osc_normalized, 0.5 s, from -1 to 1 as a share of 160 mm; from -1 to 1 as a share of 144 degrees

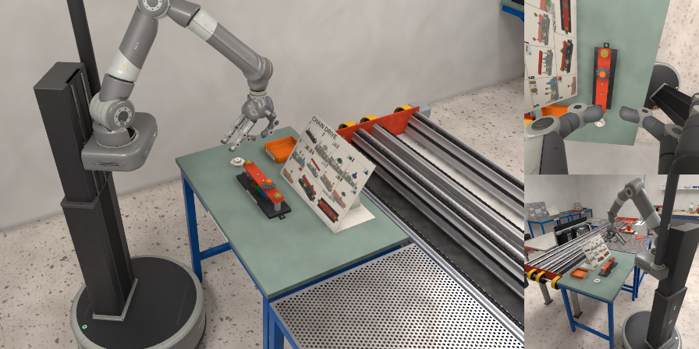R 551 105 307, 0 0 -100, -81 -58 0, 23, tips 0 -24 158, 30 125 157, 0 22 160, -30 125 157. Base. Camera 704 -1501 1352, -7 80 -60, 100 9 0

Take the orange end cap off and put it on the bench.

[-0.001, 0.002, -0.273, 0.000, 0.000, 0.000, 0.70, 0.000, 0.000, 0.000, 0.000, 0.000, 0.000, 0.000, 0.000, 0.000, 0.000, 0.000, 0.000, 0.000, 0.000, 0.000]
